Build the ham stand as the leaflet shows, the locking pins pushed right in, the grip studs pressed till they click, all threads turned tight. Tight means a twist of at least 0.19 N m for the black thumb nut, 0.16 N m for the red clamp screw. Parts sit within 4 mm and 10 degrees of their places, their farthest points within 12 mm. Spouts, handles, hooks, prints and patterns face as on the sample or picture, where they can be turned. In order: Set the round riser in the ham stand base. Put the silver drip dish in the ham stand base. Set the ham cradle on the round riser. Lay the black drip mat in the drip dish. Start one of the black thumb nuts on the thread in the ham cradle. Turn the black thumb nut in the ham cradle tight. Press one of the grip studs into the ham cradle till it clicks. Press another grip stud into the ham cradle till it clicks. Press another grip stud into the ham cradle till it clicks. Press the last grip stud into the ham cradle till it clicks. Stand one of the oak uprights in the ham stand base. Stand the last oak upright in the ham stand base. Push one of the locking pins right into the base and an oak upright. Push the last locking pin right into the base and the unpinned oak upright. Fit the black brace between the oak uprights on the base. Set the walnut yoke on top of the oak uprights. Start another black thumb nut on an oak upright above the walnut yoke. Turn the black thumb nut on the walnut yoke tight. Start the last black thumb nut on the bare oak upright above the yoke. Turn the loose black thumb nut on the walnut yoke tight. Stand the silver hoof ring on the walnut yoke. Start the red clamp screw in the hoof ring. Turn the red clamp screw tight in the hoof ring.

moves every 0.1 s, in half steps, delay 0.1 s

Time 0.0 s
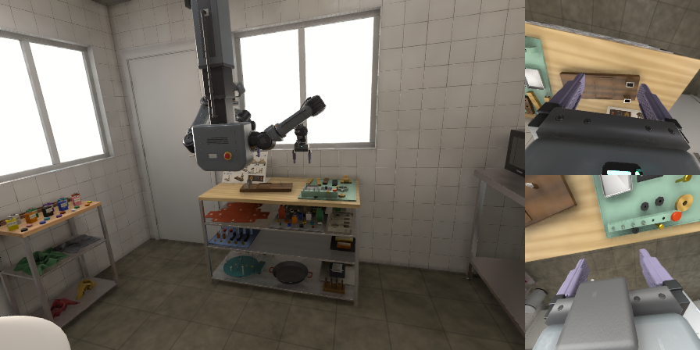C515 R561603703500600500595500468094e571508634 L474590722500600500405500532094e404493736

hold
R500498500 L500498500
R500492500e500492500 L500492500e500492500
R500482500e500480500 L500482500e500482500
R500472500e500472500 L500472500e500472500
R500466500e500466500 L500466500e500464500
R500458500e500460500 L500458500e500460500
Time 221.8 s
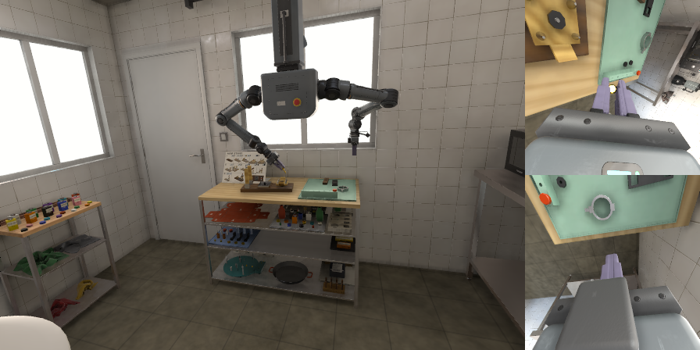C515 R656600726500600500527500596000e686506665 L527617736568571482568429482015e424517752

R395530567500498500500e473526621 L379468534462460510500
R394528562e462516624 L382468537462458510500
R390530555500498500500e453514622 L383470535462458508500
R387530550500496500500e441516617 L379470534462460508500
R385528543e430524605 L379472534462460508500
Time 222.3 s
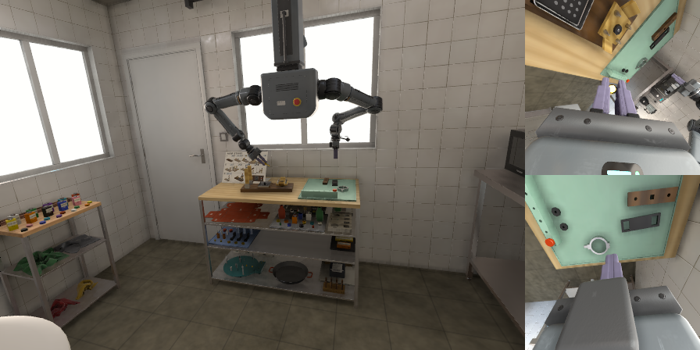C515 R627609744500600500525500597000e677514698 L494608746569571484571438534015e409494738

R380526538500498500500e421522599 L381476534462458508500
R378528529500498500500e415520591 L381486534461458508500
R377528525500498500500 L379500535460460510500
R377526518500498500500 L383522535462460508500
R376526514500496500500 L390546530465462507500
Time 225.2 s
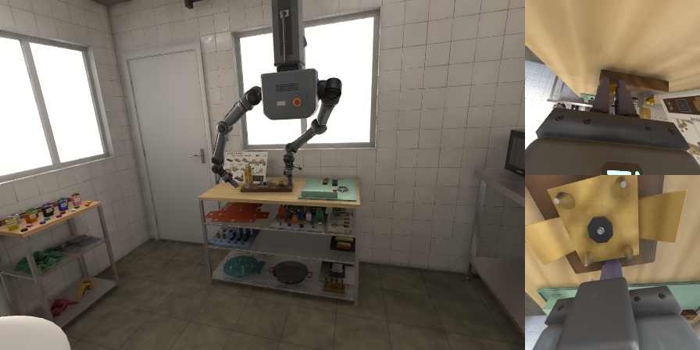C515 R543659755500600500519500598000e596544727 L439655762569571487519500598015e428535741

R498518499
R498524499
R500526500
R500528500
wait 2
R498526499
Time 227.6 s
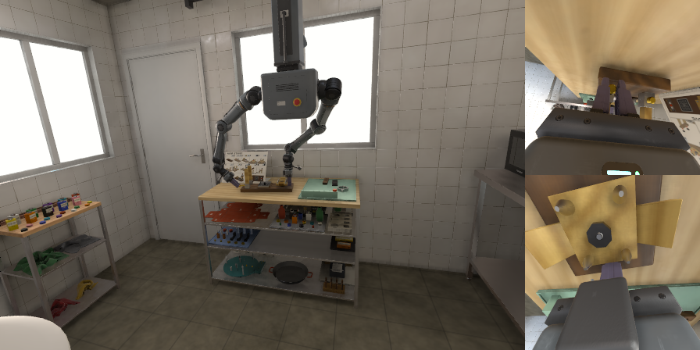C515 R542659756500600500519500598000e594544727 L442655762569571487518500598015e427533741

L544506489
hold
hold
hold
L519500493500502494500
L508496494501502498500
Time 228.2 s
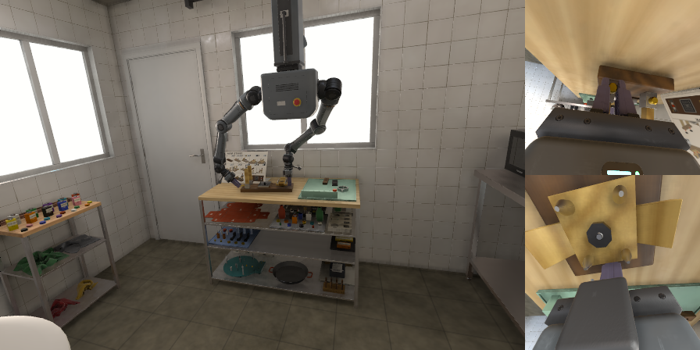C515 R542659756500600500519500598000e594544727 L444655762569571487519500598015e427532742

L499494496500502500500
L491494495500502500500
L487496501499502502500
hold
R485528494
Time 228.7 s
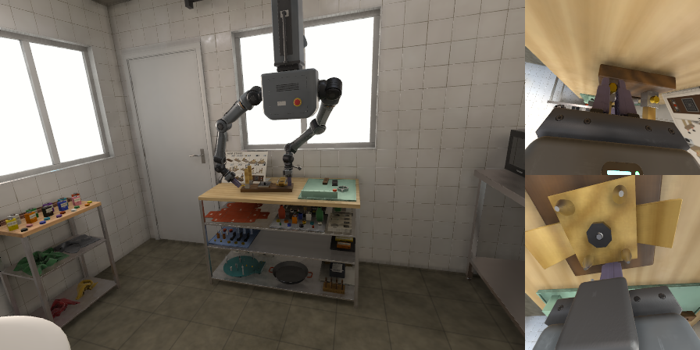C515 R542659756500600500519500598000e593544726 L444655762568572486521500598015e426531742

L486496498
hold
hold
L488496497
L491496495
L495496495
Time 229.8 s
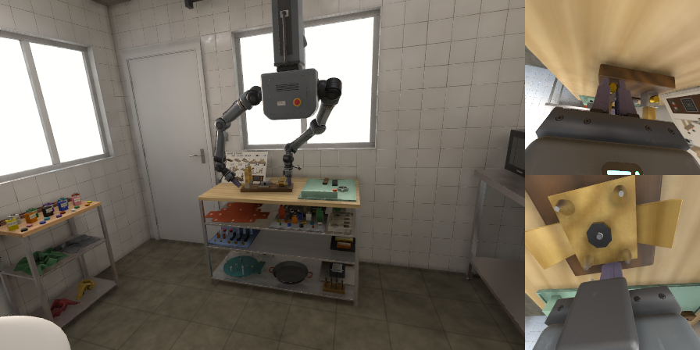C515 R542659756500600500519500598000e594544727 L444655762566574487519499598015e424529743

hold
hold
L523504492498502493500
R485526494 L529506491499504489500
L536506491
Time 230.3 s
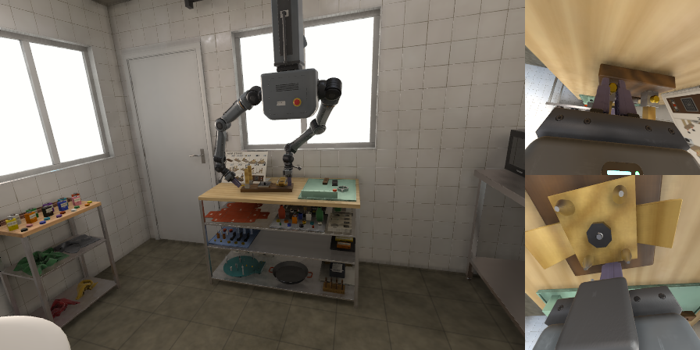C515 R542659756500600500519500598000e594544727 L444655762568573487520499598015e425529742

L542506489
L545506487
L545504487
hold
L534504490
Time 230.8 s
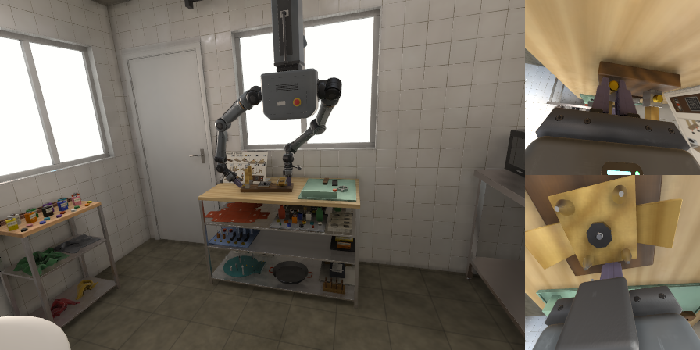C515 R542659756500600500519500598000e594544727 L447655761568572487520498598016e425530743

hold
hold
L512500495499500496500
L497498497500500500511
L492498498
L492498498500500500500
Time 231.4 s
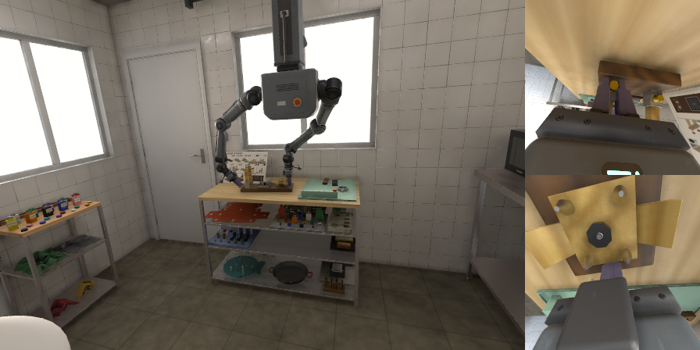C515 R542659756500600500519500598000e593544727 L447655761568572487520498598015e425529743

R485528494
hold
hold
L492498500
L481498501
L468498504
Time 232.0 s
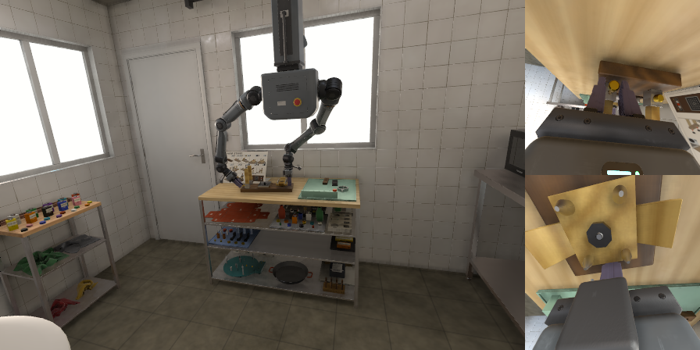C515 R542659756500600500519500598000e593544726 L447655761568572487520498598026e425529742

L457498505
L455498506
L463502507498498499500
L474504503497496497500
hold
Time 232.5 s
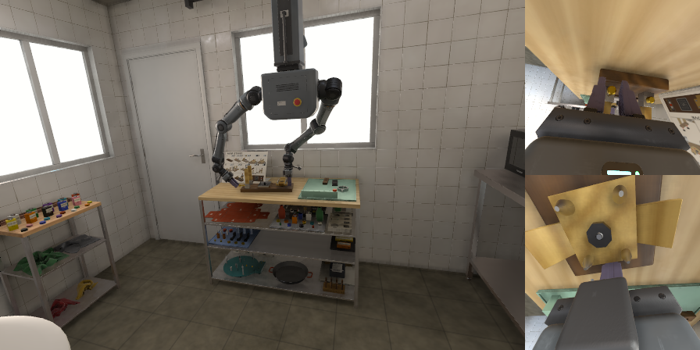C515 R542659756500600500519500598000e593544727 L439655763568572487520499598026e427533741

hold
hold
L492498498500500500474
hold
hold
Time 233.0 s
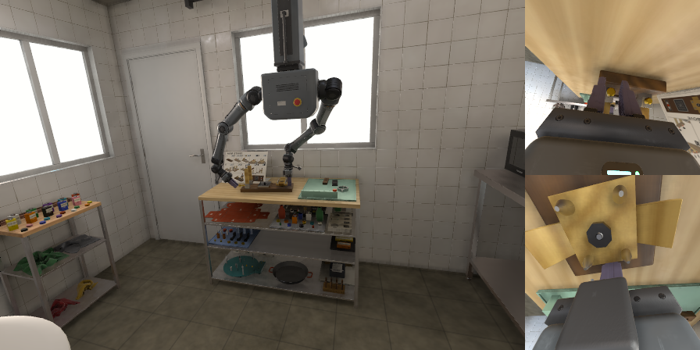C515 R542659756500600500519500598000e593544726 L438655763570571487519499598026e428536740

hold
hold
hold
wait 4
L490498499
L486496498
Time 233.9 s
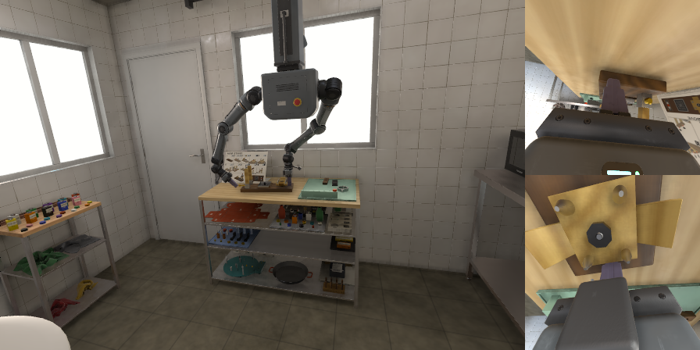C515 R542659756500600500519500598000e593544726 L438655763570571487519499598000e428536740

hold
hold
hold
L500500500498502501500
L506502500
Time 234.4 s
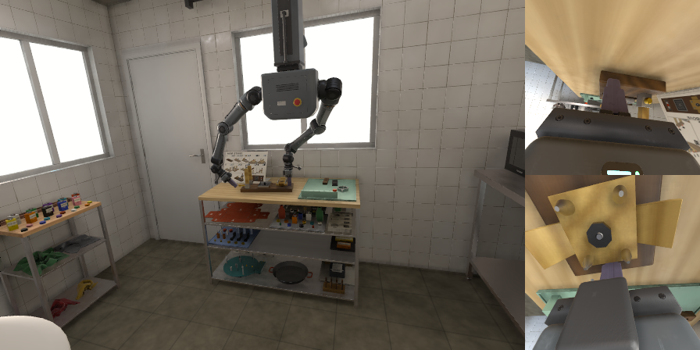C515 R542659756500600500519500598000e593544726 L437655762570571487519500598000e428536740

L509502498
L509502496500502500500
L518504496499502498500
L531506494498502493500
L542508489
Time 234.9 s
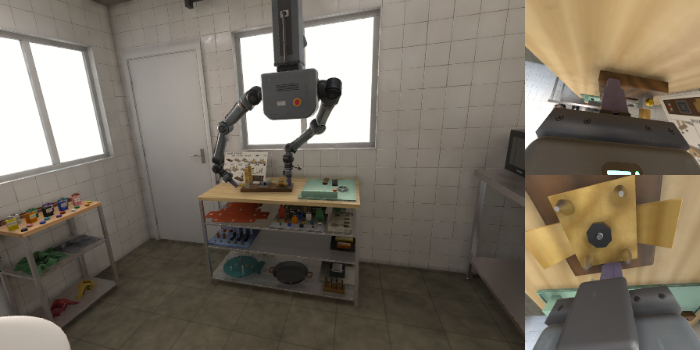C515 R542659756500600500519500598000e594544727 L439656763569571485520501598000e429535741

L556508486
R483526493 L568506485
R502500499500500500510 L501502498500500500500
R502500499500500500505
L492500500
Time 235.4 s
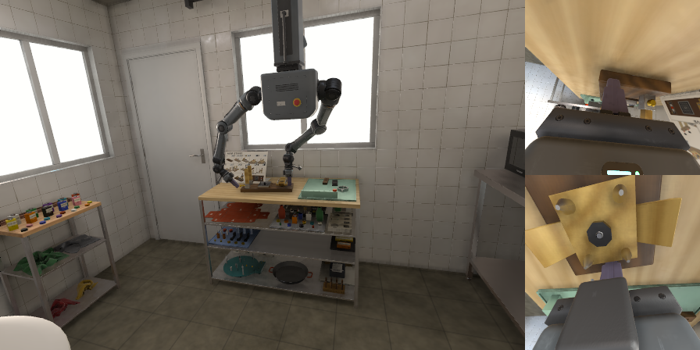C515 R543658756500600500519500598000e595544727 L439657762568572486520501598000e428534742

hold
R502502499
hold
R502506501
R500512500
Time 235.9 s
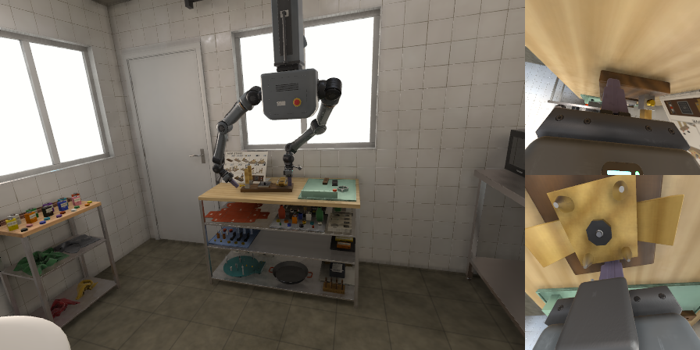C515 R543659756500600500519500598000e595544727 L440656762568572486520501598000e428534742

R500518500
R500522500
R500524500
hold
R498524499
hold
R496522501
hold
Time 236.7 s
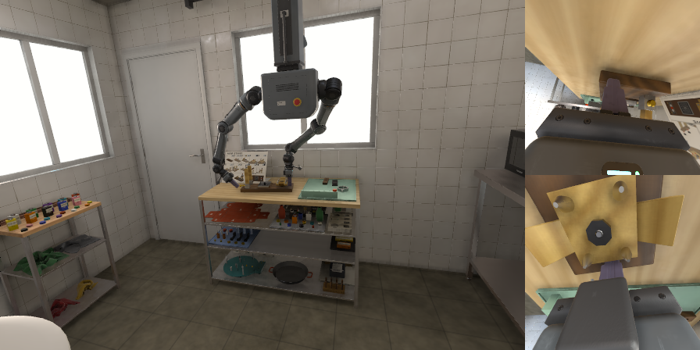C515 R543659756500600499519500598000e594544727 L440656762568572486520501598000e428535742

hold
hold
hold
R499522498 L509500498499500496500
L522502496500500494500
L528504495500500494500
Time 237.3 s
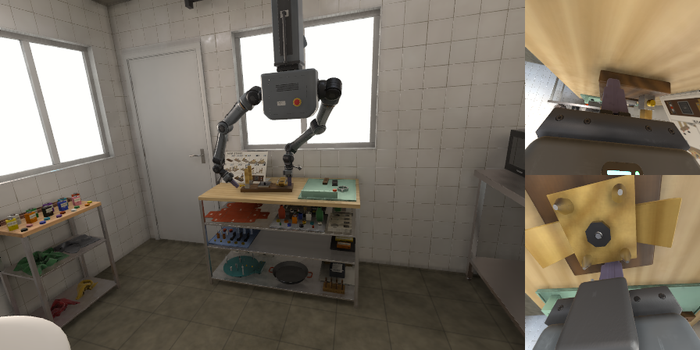C515 R543659756500600500519500598000e594544727 L441656762569571485520501598000e429535741

L541504494
L550504491500502494500
L557504488
L559508489
hold
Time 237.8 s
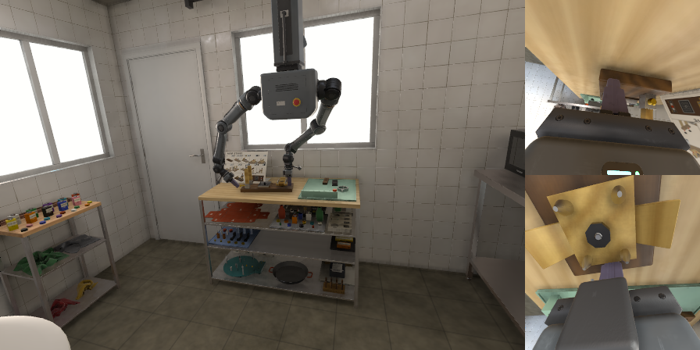C515 R542659756500600500519500598000e595544727 L441656762568572486520500598000e427534742

hold
hold
L561508488497500489500
L572510486
L581510483497502489500
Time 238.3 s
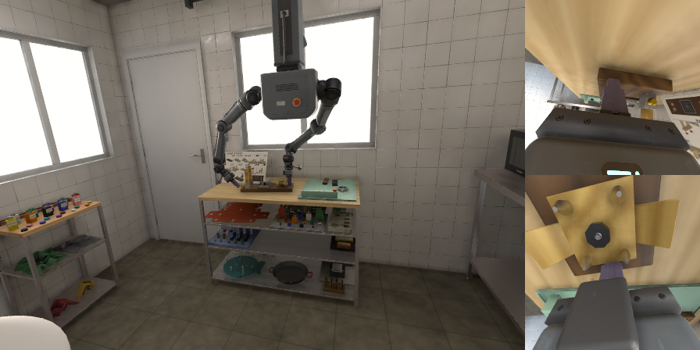C515 R543659757500600500519500598000e595544727 L443656762569571486520500598000e427534742

L573508484
L552506491500500494500
R489520493 L561510490499502489500
L561510488
L561510488
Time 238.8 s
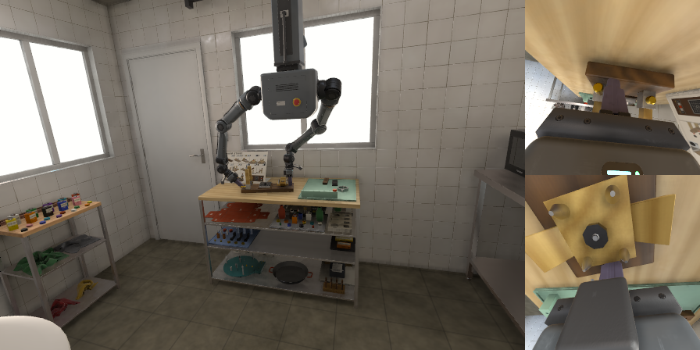C515 R544659757501600500519500598000e596544727 L450656761569571486519500598000e427532742

hold
hold
hold
hold
R491518494 L548506490497502489500
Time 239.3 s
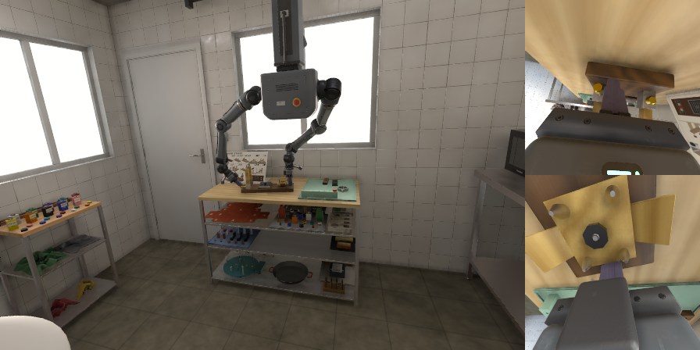C515 R544659757501600500519500598000e596544727 L450656761569571486519500598000e426532742

R495516497 L535504493498502491500
R499510498 L519500497500502494500
R502502499 L502496501499502496500
R511488497500500500500 L482496504499502498500
R519476493501498502500 L461496506499500502500
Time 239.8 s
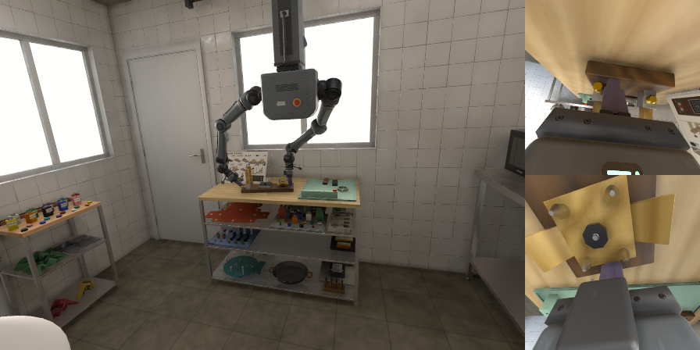C515 R544659757500600500519500598000e596544727 L450656761569571486519500598000e426531742

R515482483503498513500 L459496499501498504500
R512500470504496524500 L465498491502496509500
R511508459504496530500 L480502480502494515500
R509506459505496535500 L494502478503492519500
R508504463504496532500 L499502479504494518500
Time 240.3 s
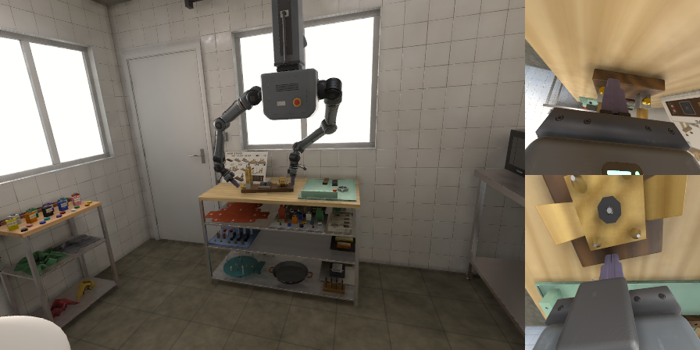C515 R548656751485599503516500599000e616545725 L441655759564576489517500599000e423528741

R507506467505496528500 L500500484503496511500
R505504474504496522500
R505502483502498515500 L499500498499498502500
R502500494
hold
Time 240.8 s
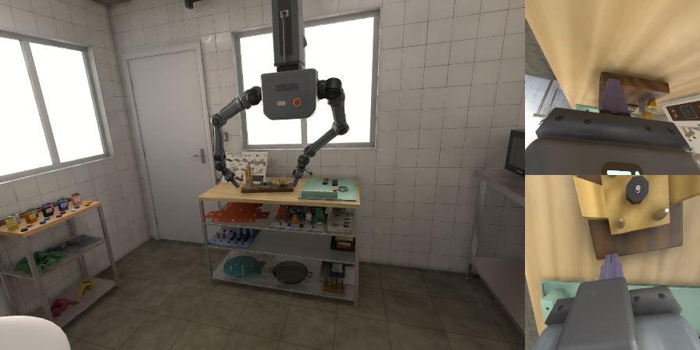C515 R550657743463593505513500599000e632547718 L441655756557582493513500599000e419522740

R500502500499500502500
hold
hold
hold
hold
L502502501
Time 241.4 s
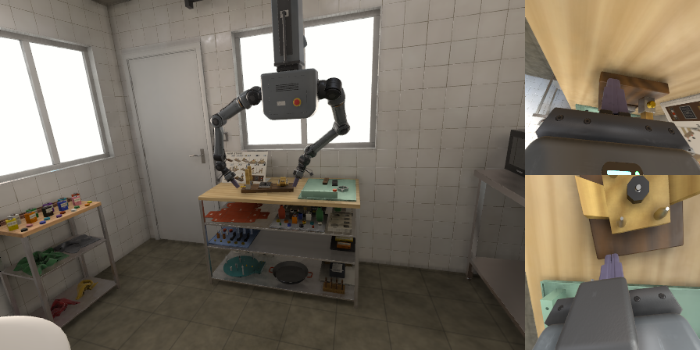C515 R550657743461592505513500599000e633547717 L441655756557582493513500599000e419522740

R498502499 L506504500
hold
hold
hold
R498502499
R496508499
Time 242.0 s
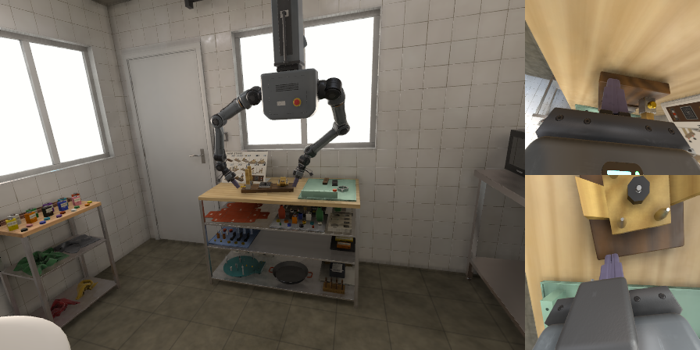C515 R549657742461592505513500599000e633547717 L442656756557582493513500599000e419522740

R496512501
R496512501
R496512501
R494516500
R492520500
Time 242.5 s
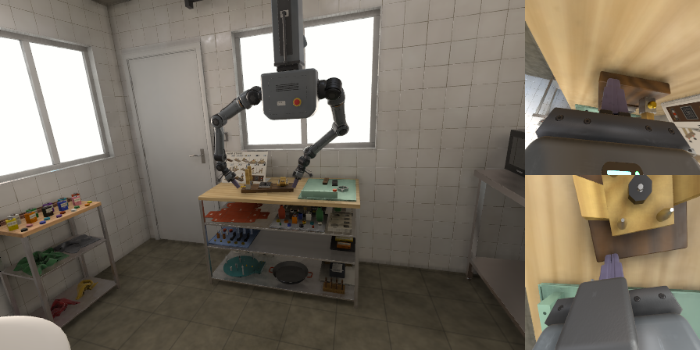C515 R549659743461592505513500599000e631548717 L443656756557582493513500599000e419522740

R490522497
R489524495
R489524493
R488524491
hold
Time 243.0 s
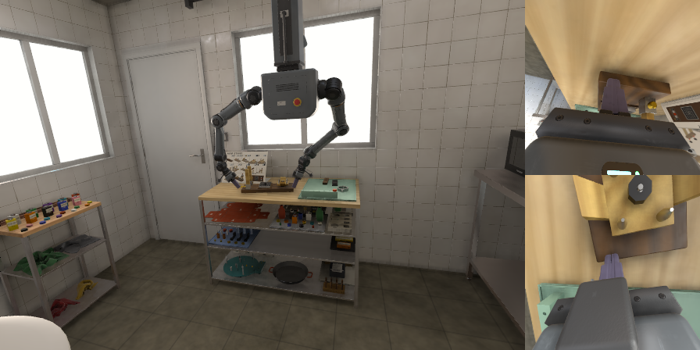C515 R549659743461592505513500599000e631548717 L443656756557582493513500599000e419523740

R487526488
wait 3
L499498496500502500500
L506498493
L512498493499500498500
L521500493499500496500
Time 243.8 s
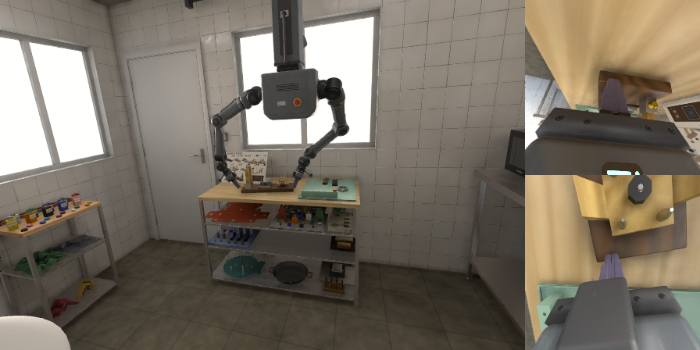C515 R549659743461592506513499599000e631548717 L443656756557582492513500599000e419522740

L531502494500502494500
L539504492498502491500
L548504490499502489500
R487524488 L556504490
L561504490
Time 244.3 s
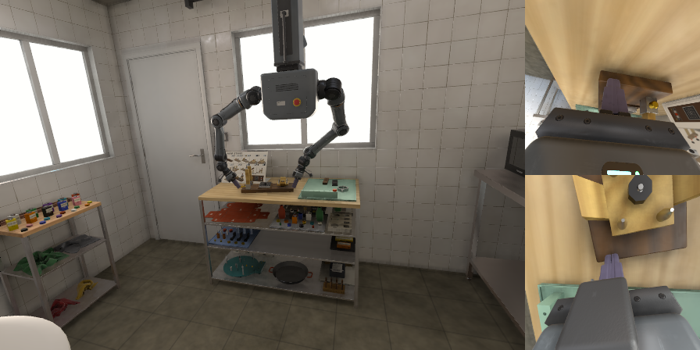C515 R549659743462592506513500599000e631548717 L444656756557582492513500599000e419523740

L567504491
L569504492
L568504494
hold
R489522489
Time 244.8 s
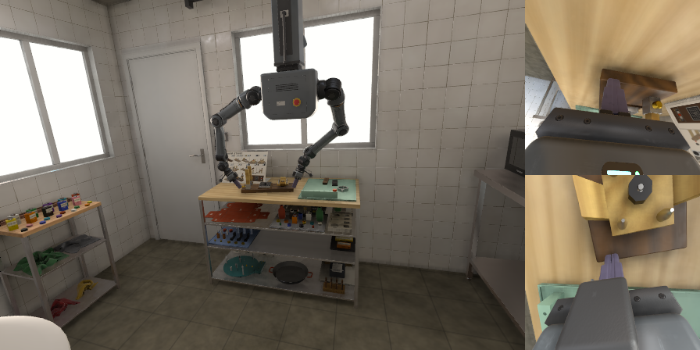C515 R549659743462592506513499599000e631548717 L446656755556583492513500599000e419522740

hold
hold
L563500496
L567498497
L569498498
L569500496
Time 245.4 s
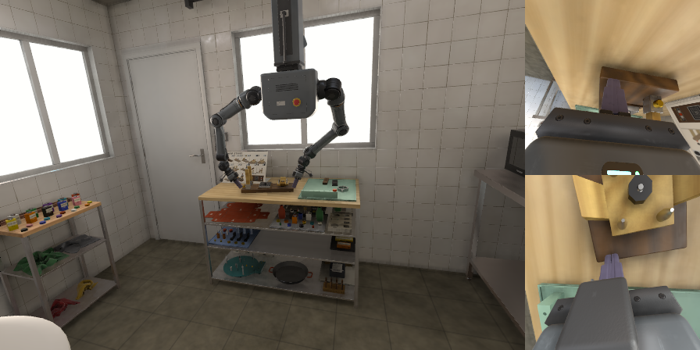C515 R549659743462592506513499599000e631548717 L447656755556583492513500599000e419522740

L570504494
L569504490498502485500
L572506488
L571506490
hold
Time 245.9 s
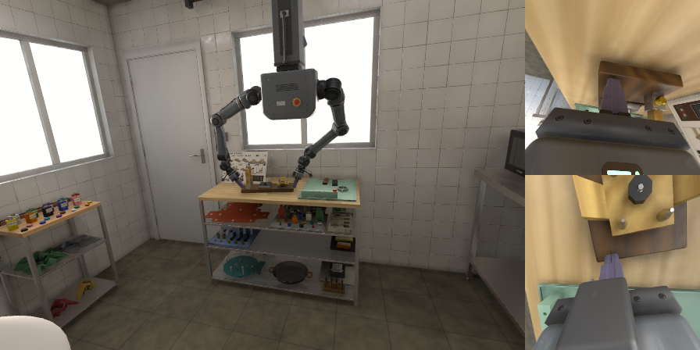C515 R549659743462592505513500599000e632548717 L450655755556582492514500599000e419522740

L569504492498502483500
hold
L569506490
L567506491
L556504490499500487500
R490518491 L541502493498500491500
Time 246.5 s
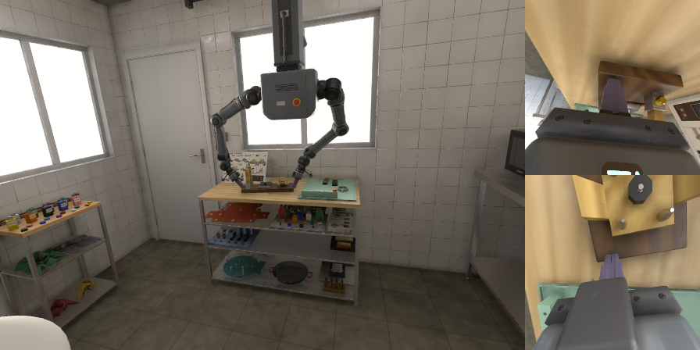C515 R549659743462592505513500599000e632548717 L450655755557582492514500599000e419522740

R494512492500500500500 L524502494500502494500e506504508
R497504495 L507500498501502496500
R503492497 L488490499499500498500
R509476498 L473478501498500499500
R509460505 L467464506
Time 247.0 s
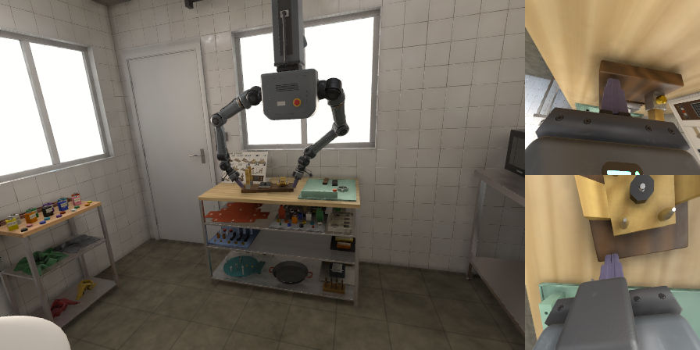C515 R549658742462592505513500599000e632548717 L450654755557582492514500599000e419520741

R506456502 L476460504
R502472499 L487474501
hold
R500500500 L502500501
hold
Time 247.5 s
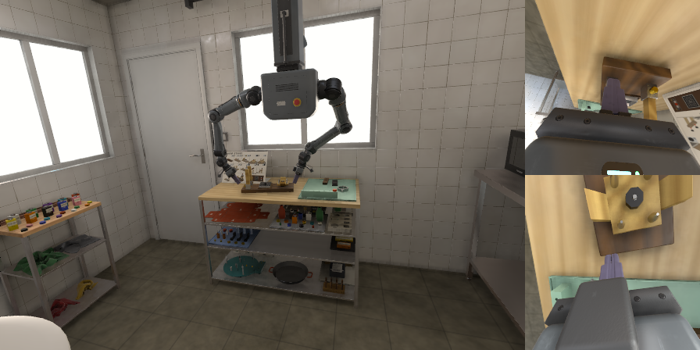C515 R550650742462592506513499599000e637545717 L444647755557582491514500599000e415514740

R499498502 L498498501
R500482500 L489482501
R506466500501504498540 L478460504501500502540
R528470505501518496540e533486494 L468432510504502509500
R552486506502534492540e543490479 L462410510505506518500
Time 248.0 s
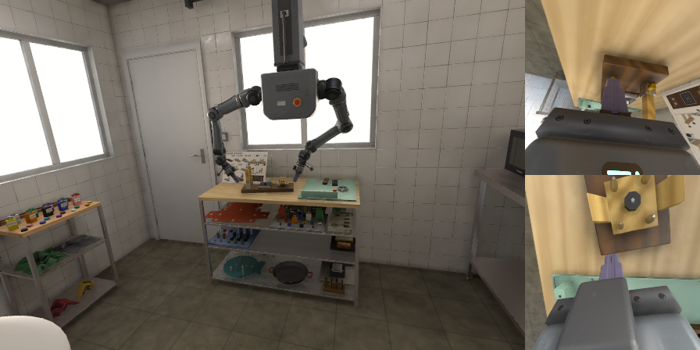C515 R551646742463593506514499599000e639543718 L442643756556582492514500599000e413509740

R579500507505550491540e556498455 L457396513506506522500
R599510510508562492540e562502438 L453390514506506524500
R610514513512568495537e562502430 L455390515506508524500
R612514514513570497500e555500428 L454388517506508524500
R613516512516570500500e546498430 L454388517506508524500
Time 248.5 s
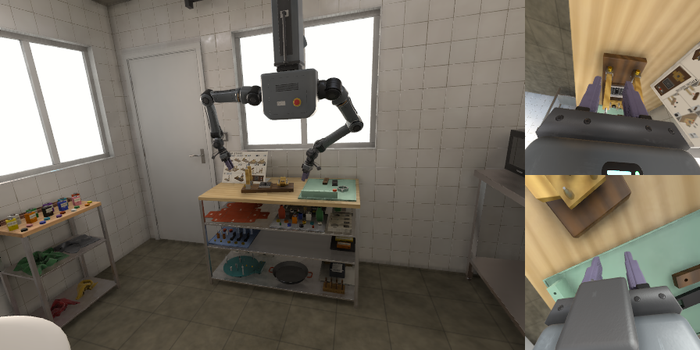C515 R573646745477594527559492580050e654542705 L430614760537593495520497598040e406480729

R613514512520570503500e539498434 L452386516506508524500
R613514510521568506500e531502438 L452388516506508524500
R615512512525566509500e522504442 L454388519505508526500
R615512512530566512500e512506447 L456394517504508524500
R613510512532564513500e502512453 L460404516502508521500
